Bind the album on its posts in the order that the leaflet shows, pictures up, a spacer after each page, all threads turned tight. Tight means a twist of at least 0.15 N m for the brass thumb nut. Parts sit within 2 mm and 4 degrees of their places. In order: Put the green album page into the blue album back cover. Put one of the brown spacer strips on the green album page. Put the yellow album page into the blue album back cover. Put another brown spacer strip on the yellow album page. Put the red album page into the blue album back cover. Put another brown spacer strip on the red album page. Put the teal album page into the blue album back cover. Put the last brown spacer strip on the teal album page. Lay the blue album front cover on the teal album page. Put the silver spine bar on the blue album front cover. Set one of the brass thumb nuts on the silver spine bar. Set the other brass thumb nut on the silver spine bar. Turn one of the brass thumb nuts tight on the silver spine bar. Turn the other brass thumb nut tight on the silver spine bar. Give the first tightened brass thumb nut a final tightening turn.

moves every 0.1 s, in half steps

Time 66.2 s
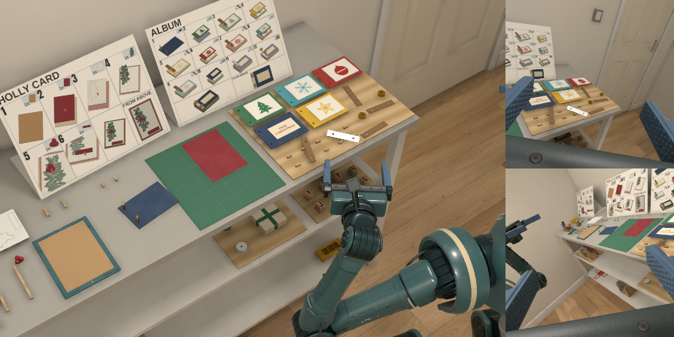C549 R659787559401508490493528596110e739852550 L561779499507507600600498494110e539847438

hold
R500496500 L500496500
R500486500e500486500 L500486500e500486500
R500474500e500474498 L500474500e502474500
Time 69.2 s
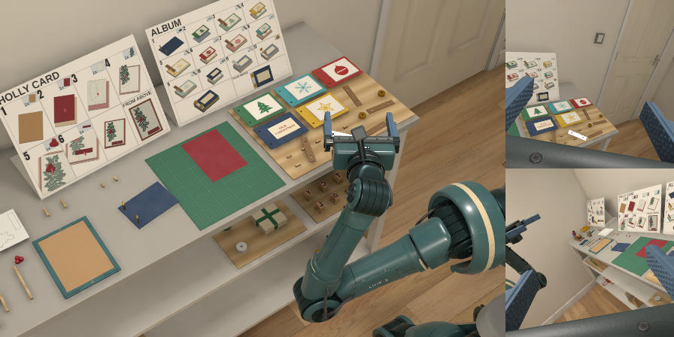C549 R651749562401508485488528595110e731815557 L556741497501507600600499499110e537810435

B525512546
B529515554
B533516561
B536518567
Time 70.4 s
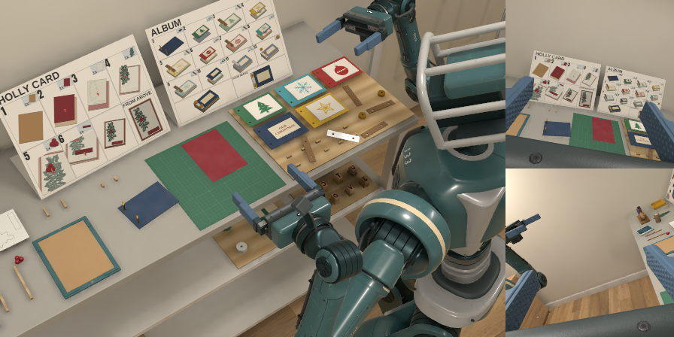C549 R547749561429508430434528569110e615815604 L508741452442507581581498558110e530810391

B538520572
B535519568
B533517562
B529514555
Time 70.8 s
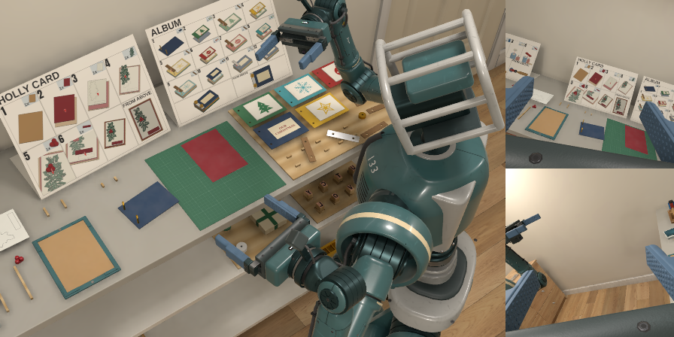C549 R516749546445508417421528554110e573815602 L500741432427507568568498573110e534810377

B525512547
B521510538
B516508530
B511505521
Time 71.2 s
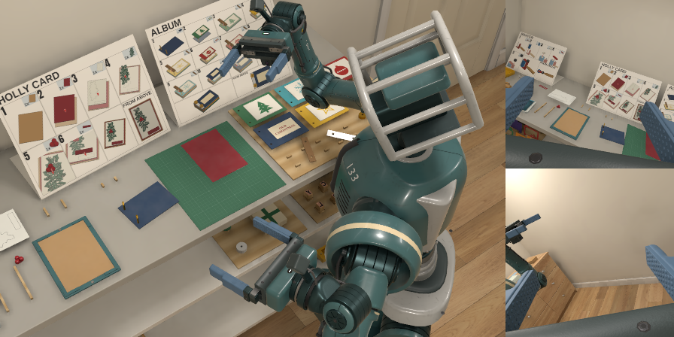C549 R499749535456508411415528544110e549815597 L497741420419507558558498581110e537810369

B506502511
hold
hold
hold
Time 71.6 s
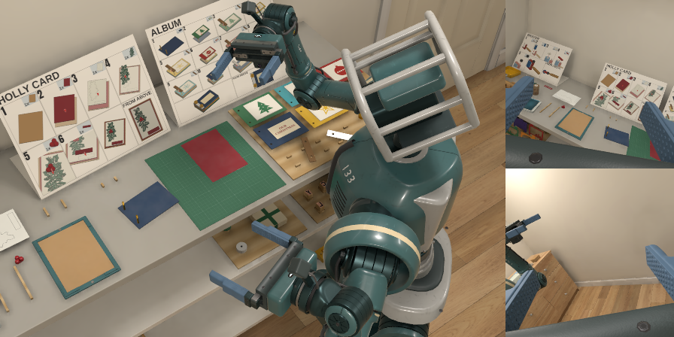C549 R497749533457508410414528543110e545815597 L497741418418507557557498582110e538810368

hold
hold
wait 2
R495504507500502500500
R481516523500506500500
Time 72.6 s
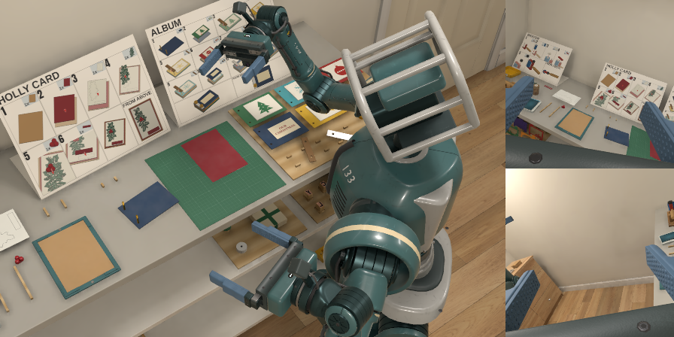C549 R488758545449509414418527551110e553820598 L497741418418507557557498582110e538810368

R445626638516526498500
R461648650522528495500
R484666657527526492500
R511676658531522490500
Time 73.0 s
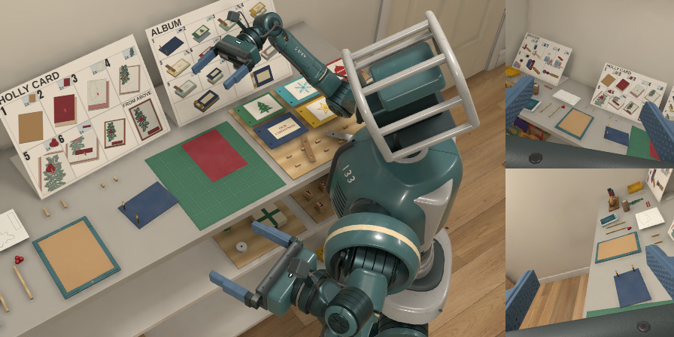C549 R478787575434521428430520569110e570826601 L497741418418507557557498582110e538810368

R538676652532518486500
R561668641534514483500
R575650627532510484500
R581628608528506484500
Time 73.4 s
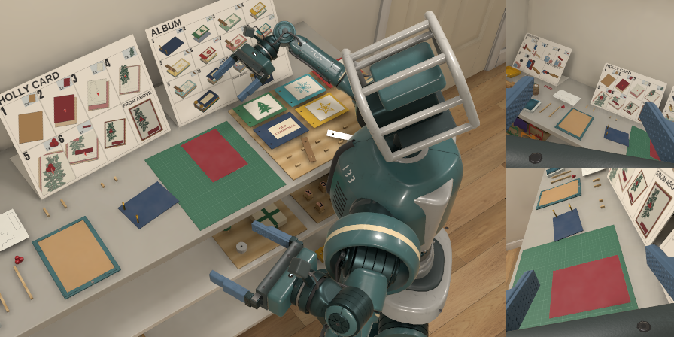C549 R487823607430542443441509580110e588827603 L497741418418507557557498582110e538810368

R578604587524502487500
R567578566521500489500
R550554546515500490500
R529528524
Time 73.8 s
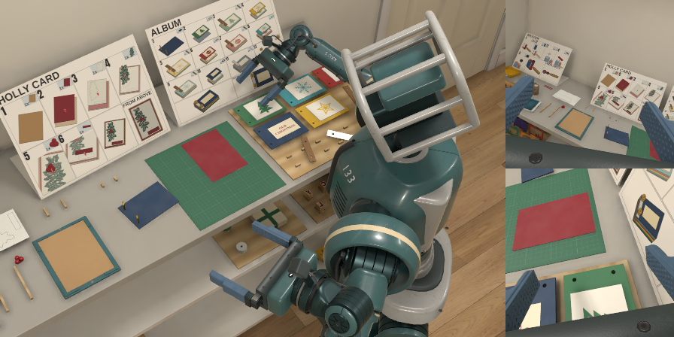C549 R504845625433558453442500582110e597825604 L497741418418507557557498582110e538810368

R511510507504500497500
hold
hold
hold
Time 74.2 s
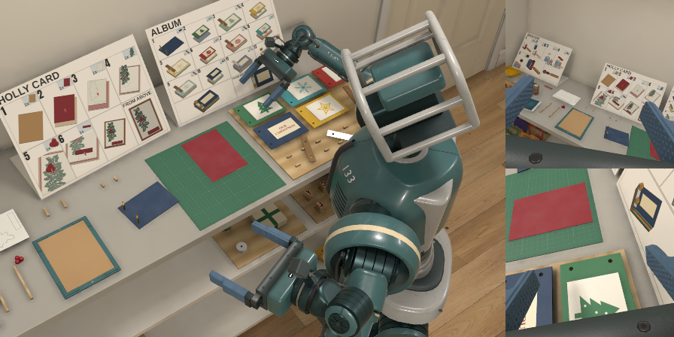C549 R505846626434559454442500582110e598824604 L497741418418507557557498582110e538810368

R495514495500500500490
R491530489
R484546482
R481554480
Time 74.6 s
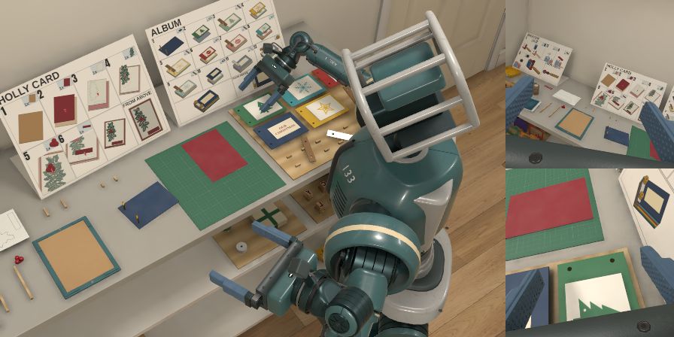C549 R503852624434559453442500582100e597827602 L497741418418507557557498582110e538810368

R486550484e484522482
R491538491
R495528495
R498520498
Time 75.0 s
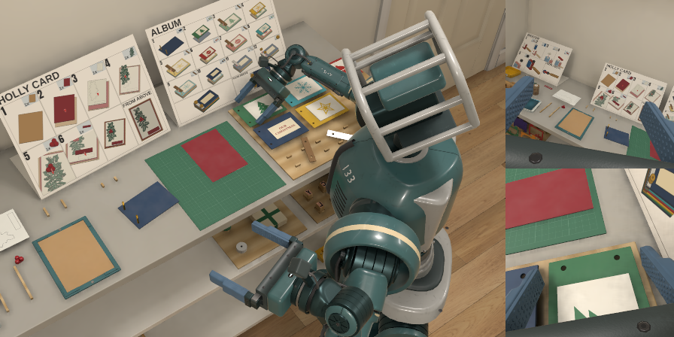C549 R501861621434559453442500582100e595830599 L497741418418507557557498582110e538810368

R500512500
R500504500
hold
R500500500500500500484
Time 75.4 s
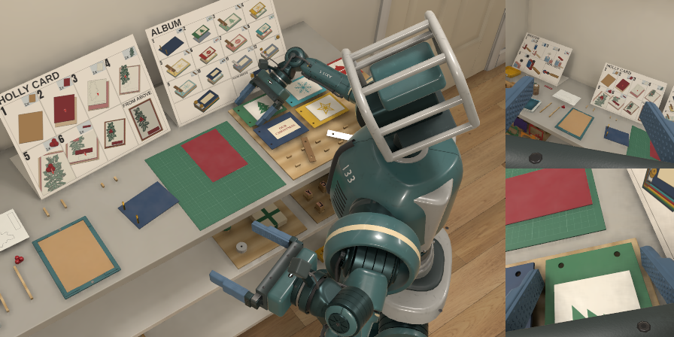C549 R501862621434559453442500582100e594830599 L497741418418507557557498582110e538810368

hold
hold
hold
R500496500
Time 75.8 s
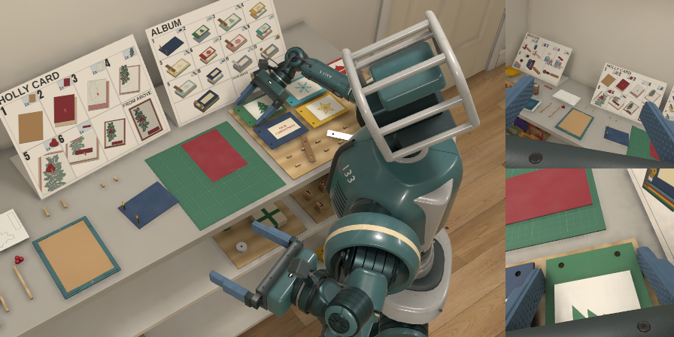C549 R501862621434559453442500582094e594830599 L497741418418507557557498582110e538810368

R500482498
R495470495
R478464473500498500500
R461468449500496500500
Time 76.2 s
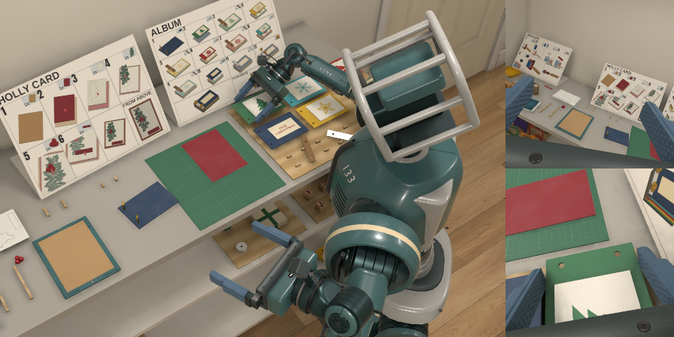C549 R499857619434559453442500581094e595830600 L497741418418507557557498582110e538810368

R449482432500496500500
R442494423498496500500e468518484
R439498419498496500500e461522481
R439498417500494500500e459518481
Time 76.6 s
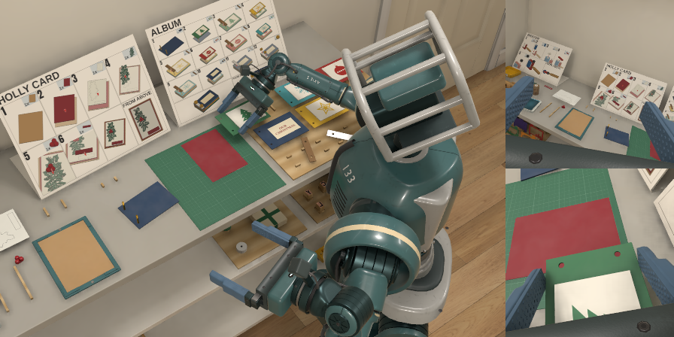C549 R488855605436559451440500580094e589833597 L497741418418507557557498582110e538810368

R439498419e457516481
R439498419500496500500e455514478
R439498419500496500500e450514476
R439498419500496500500
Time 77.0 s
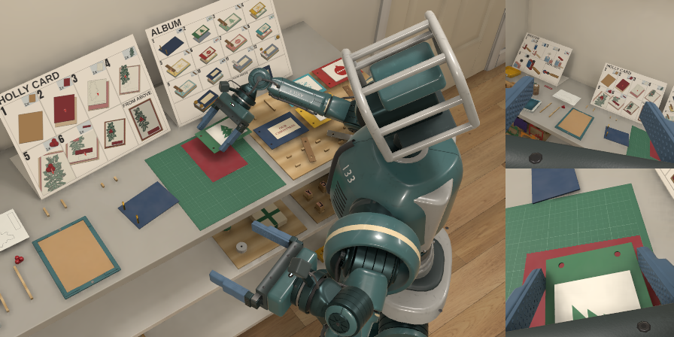C549 R475854588438559449437500578094e578836592 L497741418418507557557498582110e538810368

R439500419500496500500
R439500421500496502500
R439500421500496500500
R439498419500496500500e440504461
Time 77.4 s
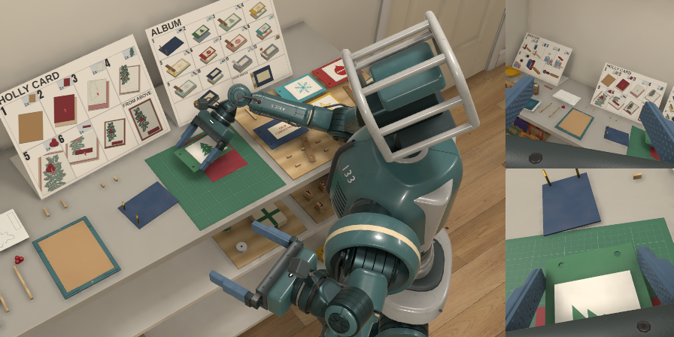C549 R460854568439559447434500575094e566837586 L497741418418507557557498582110e538810368

R439498419500496500500e440502457
R441498419500496500500e440498457
R439498421500496500500
R439498421500496502500
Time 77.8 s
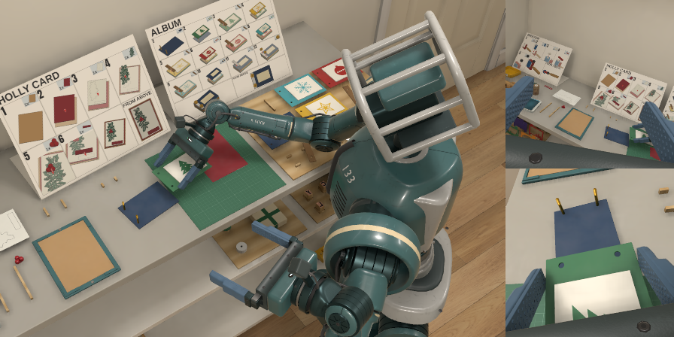C549 R449854552441559445432500573094e553837577 L497741418418507557557498582110e538810368

R444498425500496502500
R449498432500496500500
R459498449
R474500467
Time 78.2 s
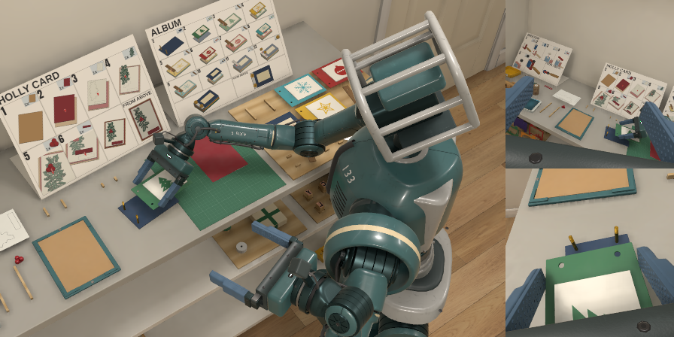C549 R437853537443559443429500571094e542833569 L497741418418507557557498582110e538810368

R488500483
hold
hold
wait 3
R502500502
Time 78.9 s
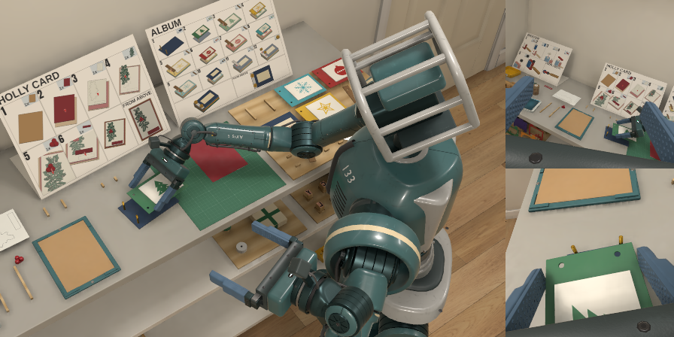C549 R434853533443559443430500571094e540832568 L497741418418507557557498582110e538810368

hold
hold
hold
R487502494
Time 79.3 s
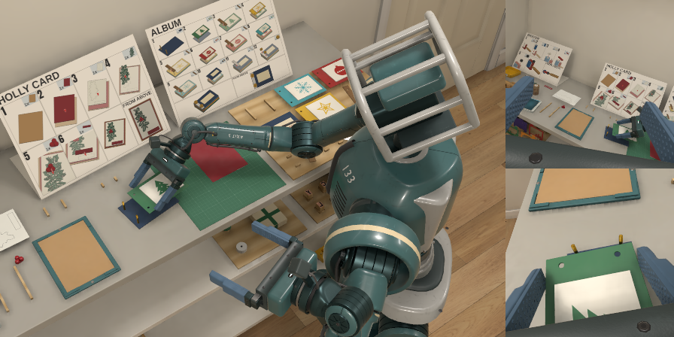C549 R435853534443559443430500571094e541832568 L497741418418507557557498582110e538810368

R472504488
R466506484500502500500
R468510486
R481512490
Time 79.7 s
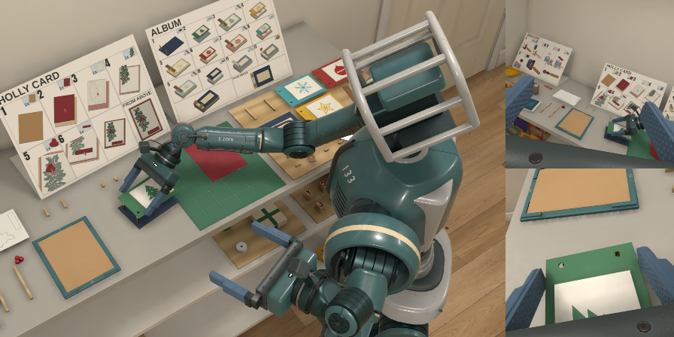C549 R428855530442559443430500571094e535829565 L497741418418507557557498582110e538810368

R492514497500502500500
R498514500
R500512500
R500510500
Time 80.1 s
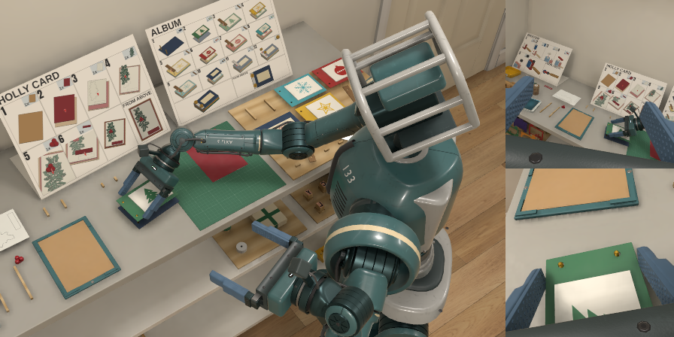C549 R427858530442559444431500572094e534828564 L497741418418507557557498582110e538810368

hold
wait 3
R500500500
R500504498
R500516498
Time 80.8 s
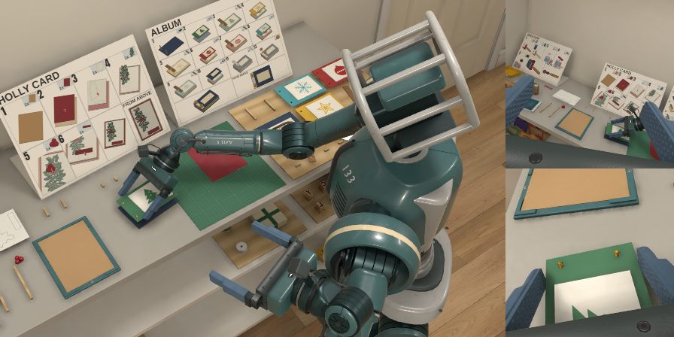C549 R427858530442559444431500572094e534828563 L497741418418507557557498582110e538810368

R502526500e500504488
R502532500e500506488
R502542502e501504490
R502542502
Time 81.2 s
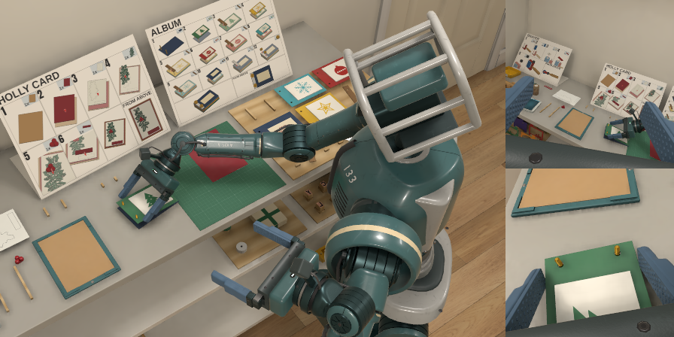C549 R427860530441557443430499572094e534829561 L497741418418507557557499582110e538810368

R498514500502500500510
hold
R502508500
hold
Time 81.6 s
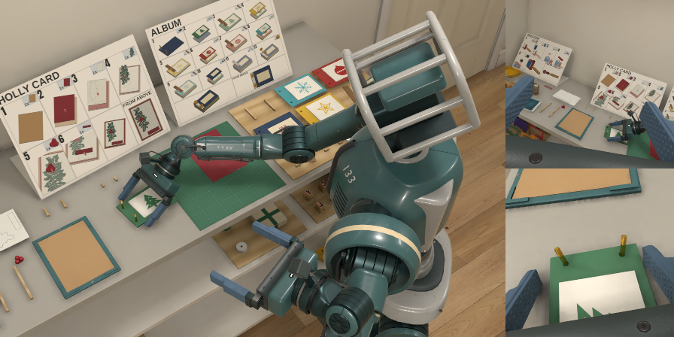C549 R427864530441558444431499572104e534829561 L497741418418507557557498582110e538810368

R502504500
R502488502500500498500
R507468505
R515442510
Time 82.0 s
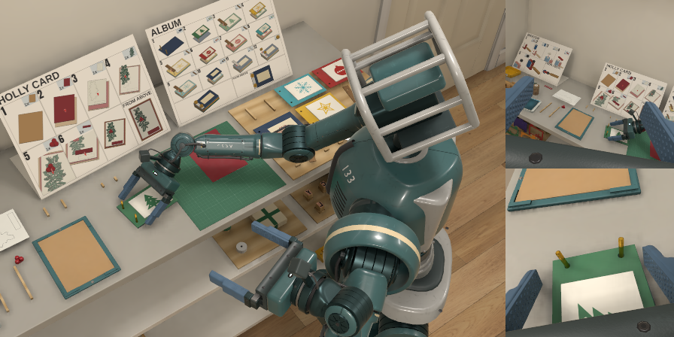C549 R427861530442559444431500572104e535830562 L497741418418507557557498582110e538810368

R530432516500502500500
R556452527500506500500
R580480538500510500500
R592498542500512500500e593548532
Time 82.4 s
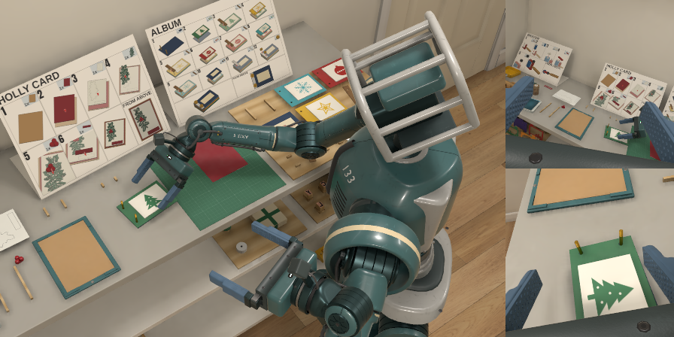C549 R439851536439559447434500575104e546835570 L497741418418507557557498582110e538810368

R593500544498512500500
R593502544498512500500
R593502544500512500500
R593502544500512500500
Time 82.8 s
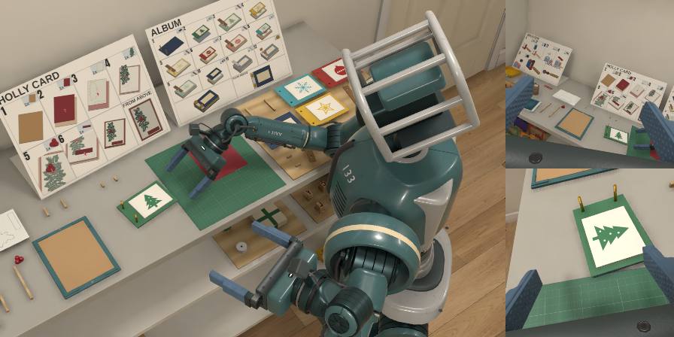C549 R459851546434559453442500581104e567842577 L497741418418507557557498582110e538810368

R593502544500512500500e599512519
R595502544500512500500e601506515
R593502544498512500500e603498515
R593500544498512500500e605490513
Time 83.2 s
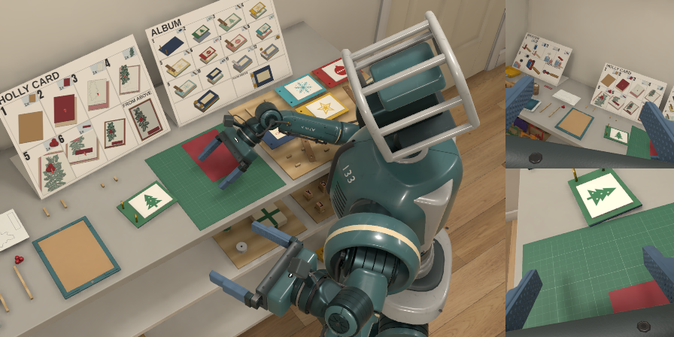C549 R477852554430559459449499586104e589844581 L497741418418507557557498582110e538810368

R593502544500512498500e606482506
R593502544500512500500e607476500
R593502546500512500500e610470494
R593502546500512500500e609464486
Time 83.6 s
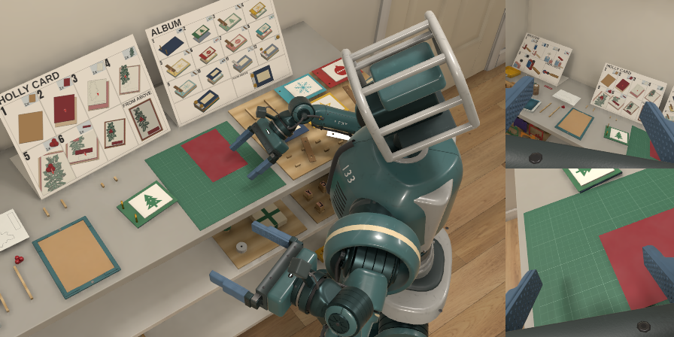C549 R497852564427559465457500590104e612839581 L497741418418507557557498582110e538810368

R593502548500512500500e606458478
R593502548500514500500
R593502548500514500500
R593502548500514500500
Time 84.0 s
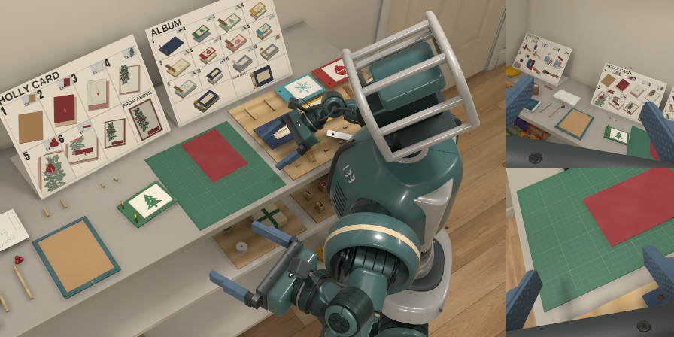C549 R519852575424559473467500594104e634829575 L497741418418507557557498582110e538810368

R593502548500512500500
R589504547500512500500e566456437
R582504544502512500500e542484418
R563502534502510500500e518506421
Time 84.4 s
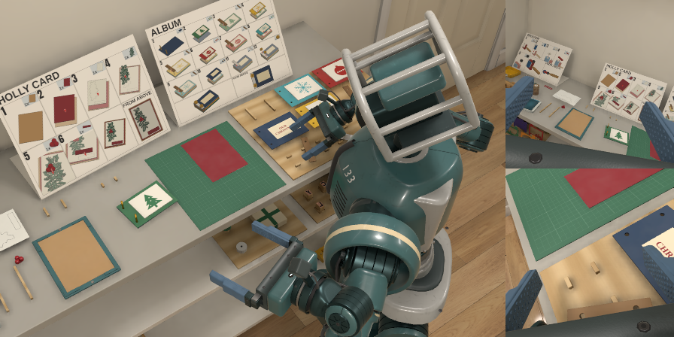C549 R538852584422559480475500597104e648821561 L497741418418507557557499582110e538810368

R541502521500506500500e500514441
R520502512e498512468
R507502505500502500500
hold
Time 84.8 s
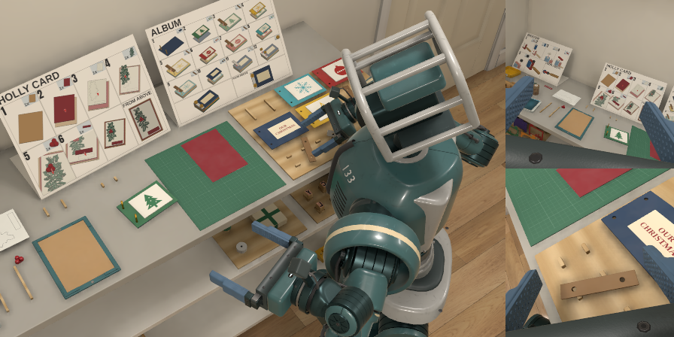C549 R544852587421559482477500597104e648823553 L497741418418507557557498582110e538810368

hold
R502514502500498500496
R504530503
R504534503
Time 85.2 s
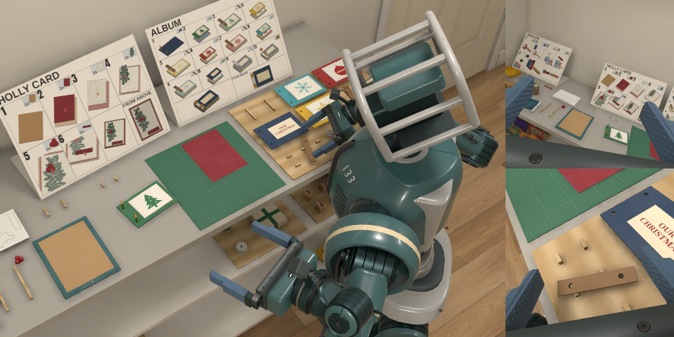C549 R544854587421559481477500597100e648823553 L497741418418507557557498582110e538810368

R504530503
R504526501
R502522500
R500514500
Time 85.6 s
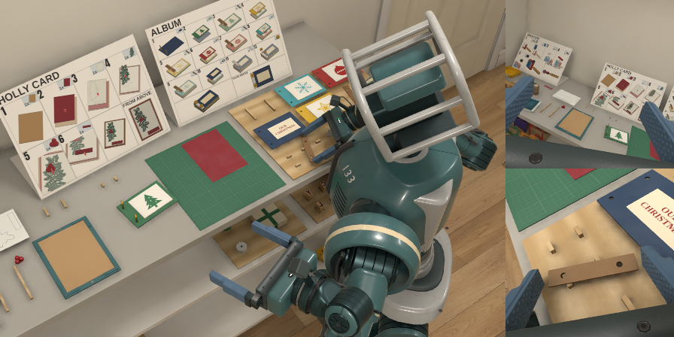C549 R545861588421559481477500597100e647824551 L497741418418507557557498582110e538810368

hold
hold
R500500500500498500483
hold
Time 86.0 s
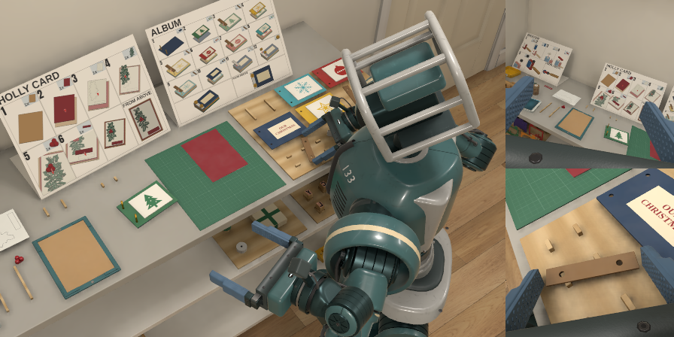C549 R545862588421559481476500597098e647825552 L497741418418507557557498582110e538810368

hold
hold
R500496500
R500482500
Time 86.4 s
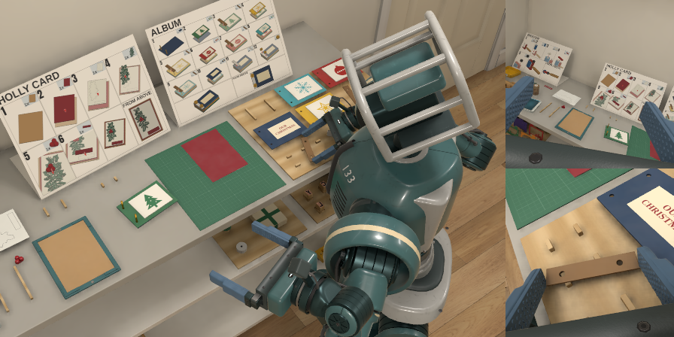C549 R545862588421559481476500597094e647825552 L497741418418507557557498582110e538810368

R494466497
R465464482500496500500
R435470468500492500500
R414482459500488500500
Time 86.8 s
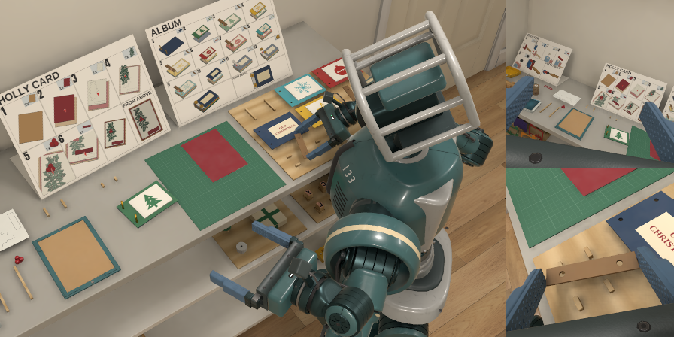C549 R540856585422559479474500597094e645826557 L497741418418507557557498582110e538810368

R407494456500488500500
R405498454500488500500
R403498454498486500500
R403498454498486500500
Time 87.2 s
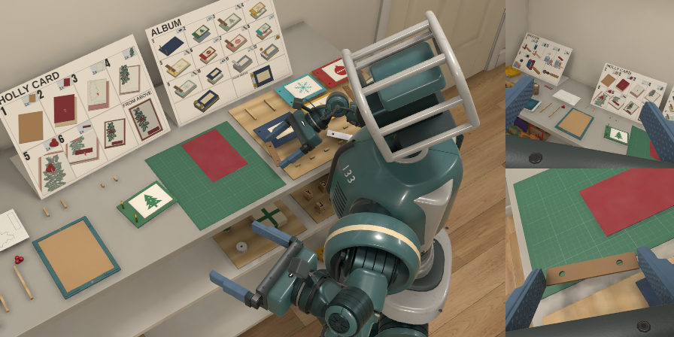C549 R520854576424559472466500594094e629835570 L497741418418507557557498582110e538810368

R405500454500488500500e401542531
R405500454500488500500e396540522
R403498454500486500500e393532518
R403498454500486500500
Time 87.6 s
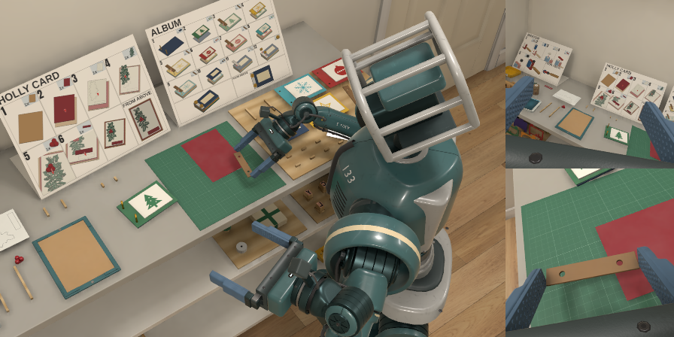C549 R497854565428559464455500589094e607844576 L497741418418507557557498582110e538809368

R405500454500488500500
R405500454500488500500
R403498454500488500500
R403500454500488500500
